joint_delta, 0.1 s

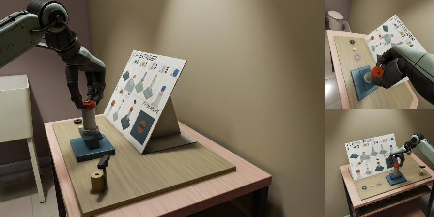R joints -40 5 112 10 -82 -15, 433 368 173, 0 0 -100, 54 84 0, 39, tips 20 28 149, 31 85 150, 9 86 150, -13 51 67. Torso joints 806. Camera 544 -419 376, 14 95 -29, 99 -15 -1

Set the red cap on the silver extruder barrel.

R449488516368509691485t500511498i499495499m500495499r500500500
